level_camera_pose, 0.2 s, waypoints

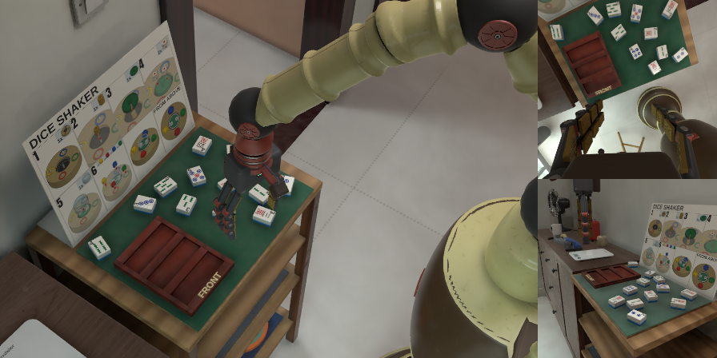R 15 1192 828, 0 100 -1, 80 1 59, 94. Camera 1396, 3 79 61, 100 -4 0
R504798457500600499580501559094

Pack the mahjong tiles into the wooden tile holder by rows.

R505804468499600500595501531054
